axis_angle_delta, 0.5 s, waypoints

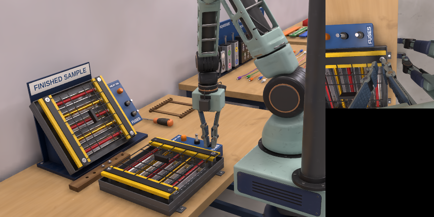R 347 -127 114, 0 1 -100, -97 -24 0, 13. Base. Camera -316 909 714, 60 -72 -36, -79 -61 -8

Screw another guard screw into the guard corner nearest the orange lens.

position: 14.5 6.9 1.3; rotation: -0.01 -0.01 1.00 31.1
